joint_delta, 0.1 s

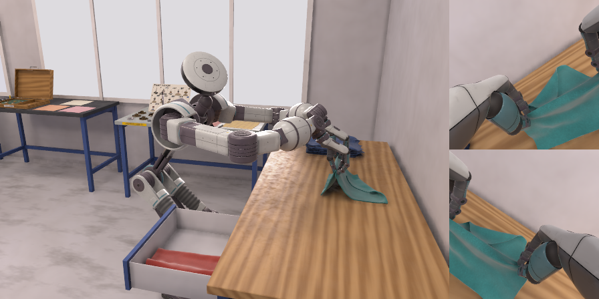R joints 126 28 -89 96 55 -73 66, 857 30 936, 7 0 -100, 99 13 7, 0, tips 22 44 154, 31 63 155, 7 62 154. L joints 105 52 -62 107 48 -82 56, 830 258 937, 7 1 -100, -99 -13 -7, 0, tips 22 -43 153, 31 -64 154, 7 -62 153. Torso joints 321. Base. Camera 1033 -1717 1587, -38 87 -31, 92 40 0

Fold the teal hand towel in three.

R515502508506502492498500t504536484i498476489m500490494 L515501508508504489499500t504464485i498521490m500509495 B500500500
